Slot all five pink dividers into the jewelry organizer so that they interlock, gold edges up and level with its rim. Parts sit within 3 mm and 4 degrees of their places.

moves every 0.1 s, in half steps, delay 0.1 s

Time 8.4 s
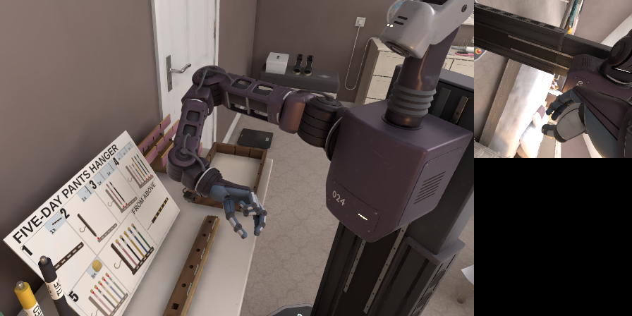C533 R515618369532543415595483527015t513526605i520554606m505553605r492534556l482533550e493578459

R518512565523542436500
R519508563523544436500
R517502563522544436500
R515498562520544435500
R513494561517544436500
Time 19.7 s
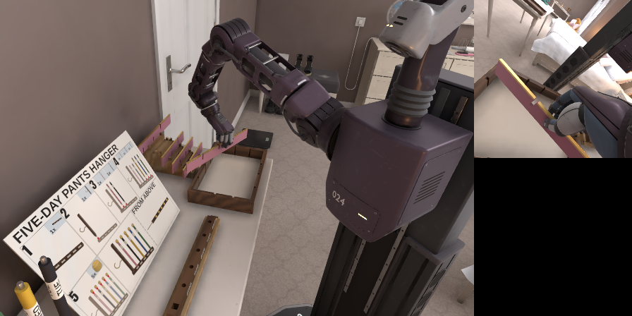C533 R498642491495600505589506455000t514534604i519548604m503546602r492534556l482533550e501547459

R519536506494444492500
R513536504496454494500
R508532503499466497500
R506524502500478500500
R504514499500488500500
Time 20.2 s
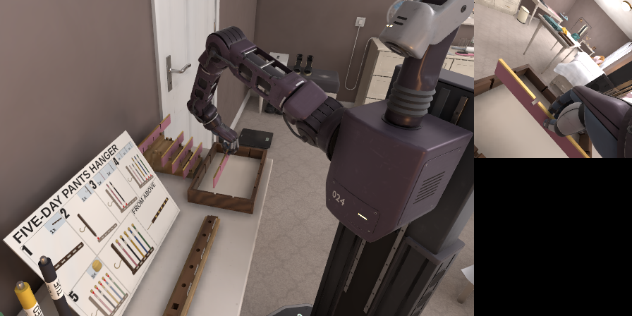C533 R501650492500600500600500494000t514534604i519548604m503546602r492534556l482533550e498552459

hold
R501500498
hold
hold
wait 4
R500504500497504503500
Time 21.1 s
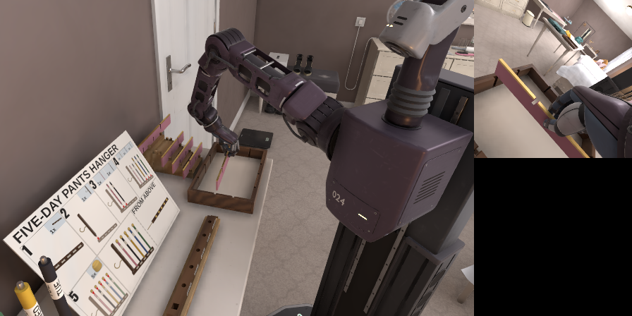C533 R502651492500600499600500497000t514534604i519548604m503546602r492534556l482533550e498553459

R500510500496508505500
R502514501
R503512499
R501512498
R501512498500500500500
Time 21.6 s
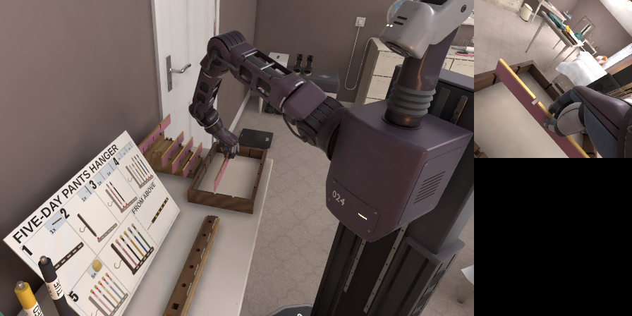C533 R501654493498600498600502493000t514534604i519548604m503546602r492534556l482533550e499555461

R502510501
R503508503
R501506503
R500508500
R499508497503500499500
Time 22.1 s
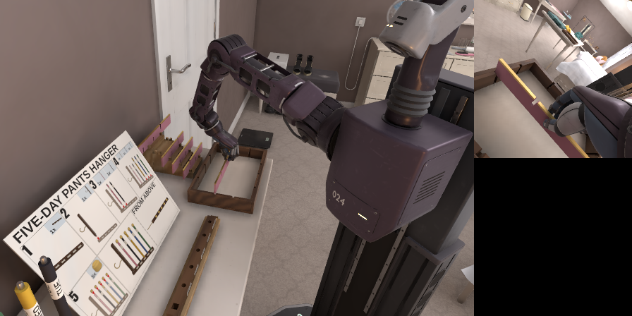C533 R502657493498600497600502493000t514534604i519548604m503546602r492534556l482533550e499557462

R499508496
R501506496
R501502496502500501500
hold
hold
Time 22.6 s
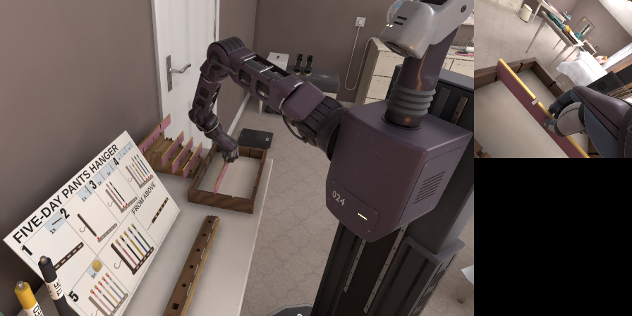C533 R501658493498600499600501493000t514534604i519548604m503546602r492534556l482533550e499558462

R501504498
R501512498
R503520499
R503526499
R501528498
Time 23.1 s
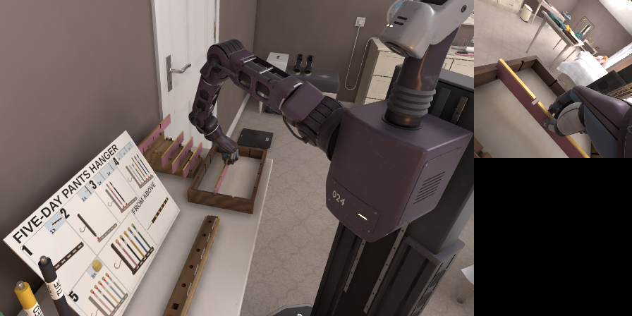C533 R502662493499600499600501494000t514534604i519548604m503546602r492534556l482533550e499561464

R501528498e499526504
R501516498e497518501
hold
R501500498
hold
hold
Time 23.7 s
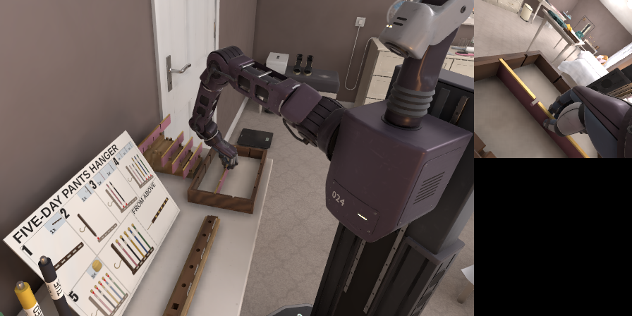C533 R502665493499600499600501494000t514534604i519548604m503546602r492534556l482533550e498564464

Rt500506498i500497499m500498499
Rt501500500i500500501m500499500
Rt500498500i500502500m500502500
Rt500497500i500504500m500504500
hold
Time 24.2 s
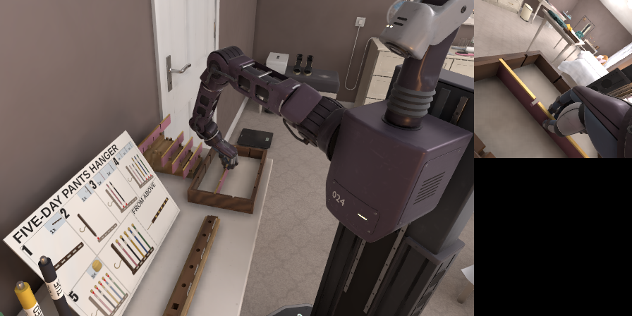C533 R502665493498600499600501493003t515532605i519549605m503546602r492534556l482533550e499565464

Rt500497500i500502500
Rt499496500m501500502
R501486498t499496500i501500501m501502503
R501466498t499497500i501501501m501502502
R501442498502510501500t499498500m501502501
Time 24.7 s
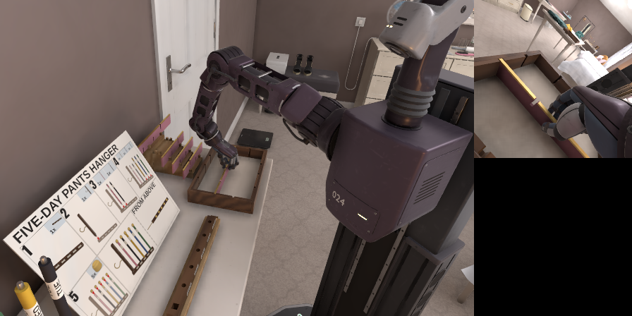C533 R502665493498600499600501493011t514527604i519552605m504550604r492534556l482533550e498564464

R501424496502524501500m501502501
R495420496503544503500
R486424497506562506500
R475436500509574511500
R465448503509578516500
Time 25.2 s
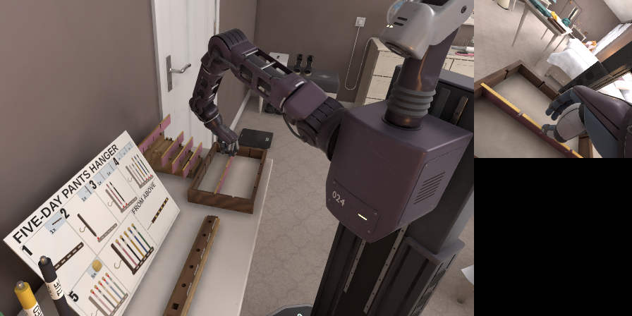C533 R500649493496600502595504469015t513526604i520553605m505553605r492534556l482533550e500552461

R456460504509576522500
R449468506510574527500
R444474509509574528500e515484505
R442478510507574530500
R439482513504574533500
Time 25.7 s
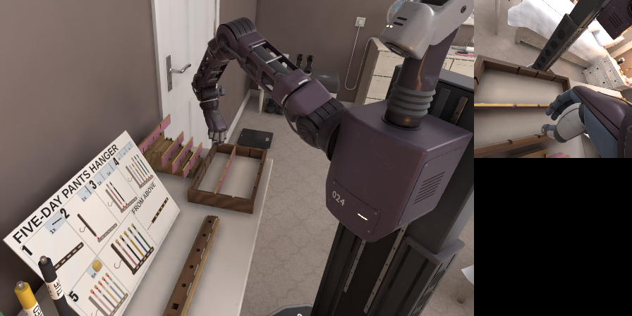C533 R489639495484597516556523420015t513526604i520553605m505553605r492534556l482533550e504546462

R436486514501572534500
R435488518499572534500
R435492518496572532500
R435496518494574530500
R433498518490576528500
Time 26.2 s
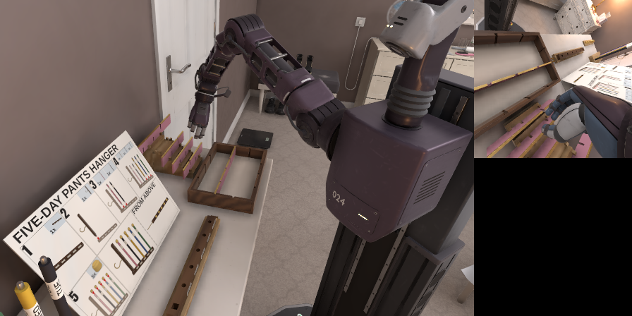C533 R474636500473591530494530405015t513526604i520553605m505553605r492534556l482533550e509545466

R437498519490576524500
R442500516490576522500e502510507
R447500514492576518500e498504499
R453500508493578515500
R460500506495578509500
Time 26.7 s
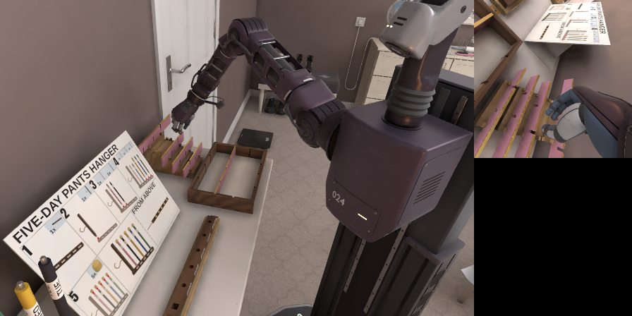C533 R459636505478589539433516427015t513526604i520553605m505553605r492534556l482533550e511546468

R468504500496578505500
R475506498499572504500
R482508496500566500500
R491510495501560498500
R494512494501554496500
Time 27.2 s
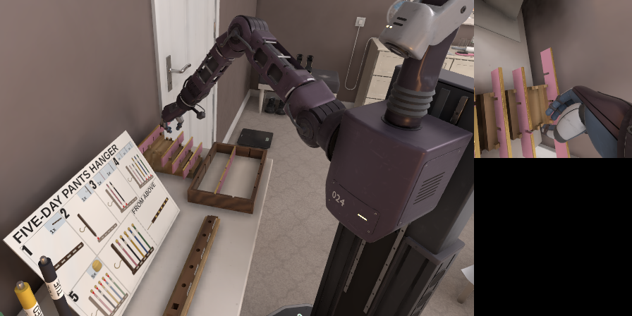C533 R452637506500590543403510479015t513526604i520553605m505553605r492534556l482533550e512545468

R496512492501550498500e527544539
R499514496503546499500
R498514493503540499500
R499514496503530499500
R501510498501518498500
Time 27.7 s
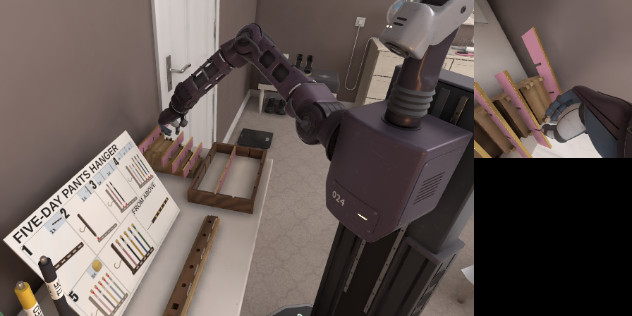C533 R452640505519590540403512519015t513526604i520553605m505553605r492534556l482533550e516553474

R503506499500508500500
R503502499
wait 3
R501498498
hold
hold
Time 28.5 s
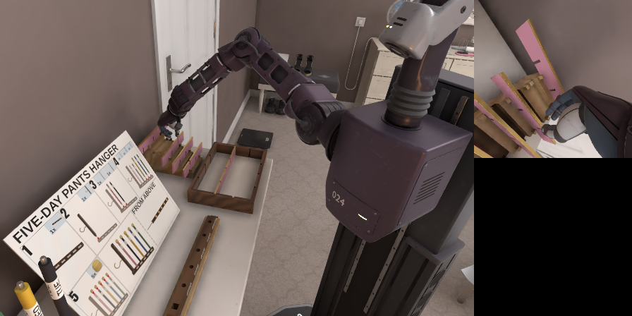C533 R452642505523590538405513527015t513526604i520553605m505553605r492534556l482533550e515555475

hold
R501512498
R501526498
R501540498
R500544500
R503538499
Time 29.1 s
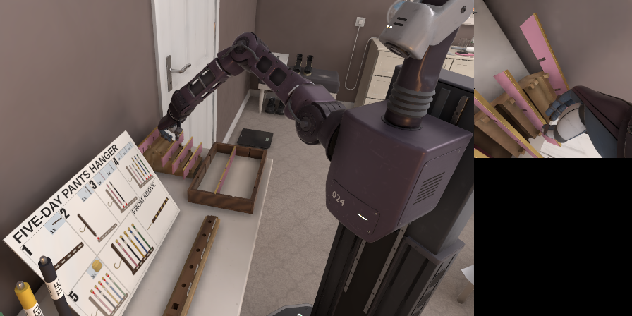C533 R452647505523590538405513527015t513526604i520553605m505553605r492534556l482533550e514558475

R503528499
R501516498
hold
R501502498
hold
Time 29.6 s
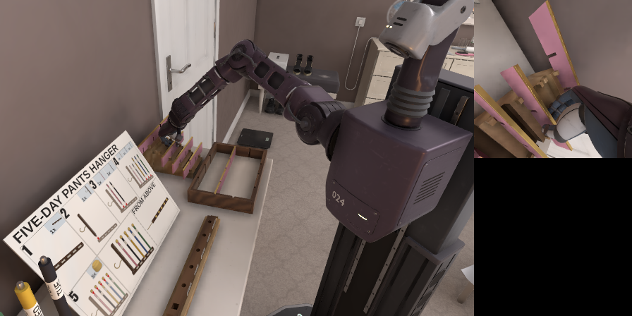C533 R451652505523590538405513527015t513526604i520553605m505553605r492534556l482533550e513563476

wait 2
Rt500508499i498494498m499494497
hold
Rt501508499i498494498m499494497
Rt501508498i499495498m499495498
Rt501509498i500494498m499495498
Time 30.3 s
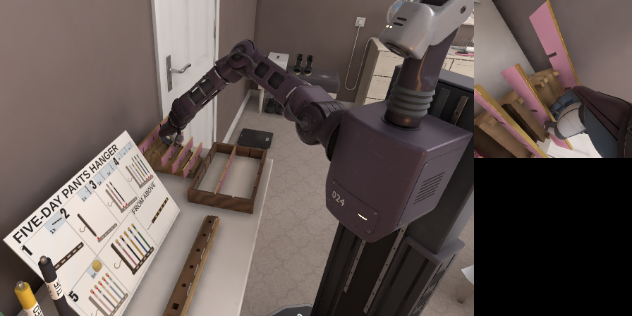C533 R452652505523590538405513527003t513532604i518548604m504548603r492534556l482533550e513563476

Rt501510497i500494497m500495497
Rt501511497m500494497
Ri499494497
Ri499495498m500494497
Rm501494497
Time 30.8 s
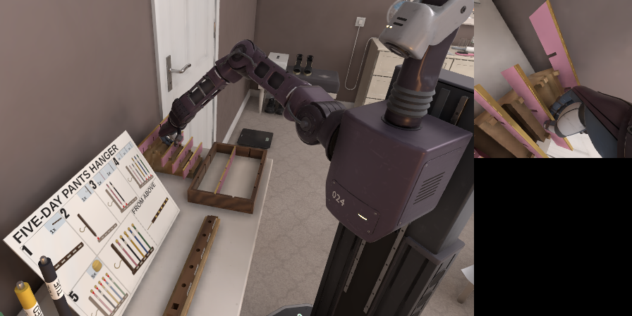C533 R452652505523590538405513527001t513533604i518546603m503546602r492534556l482533550e513563476

hold
hold
R501488498
R501474498
R501456498501496498500
R501446496499490496500
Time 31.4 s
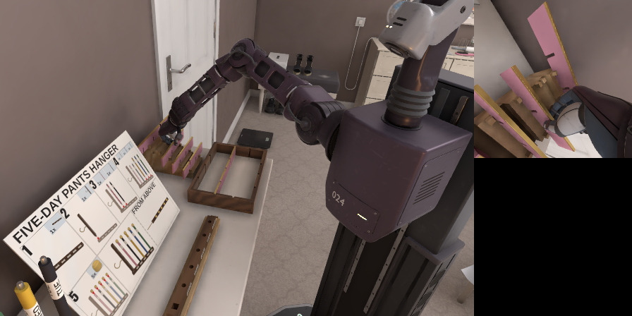C533 R452650505523590538405513527001t513533605i517546603m504546602r492534556l482533550e513562476

R501446496497488495500
R501456496497490495500
R501474496497494497500
hold
hold
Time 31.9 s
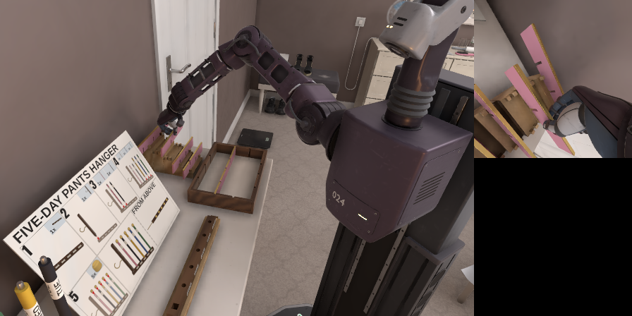C533 R451640505523590538403516520000t513532605i517546603m504545602r492534556l482533550e515554474

hold
hold
R516498495498510499500
R533498490496520499500
R553496486492536497500
R566498480490546499500
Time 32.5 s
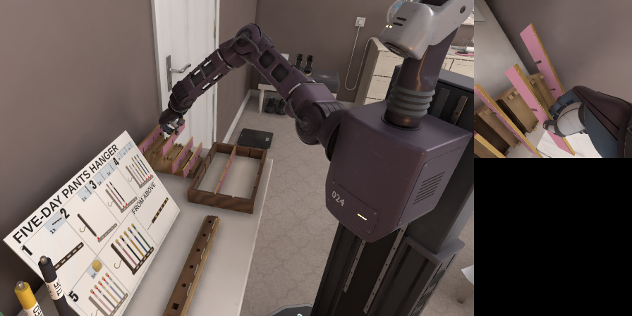C533 R454640504525590536405517525000t513532605i517546603m504545602r492534556l482533550e516552474

R579498478489558496500
R589500475489566496500
R593500474489570494500
R591502474493572496500
R589504473495572496500
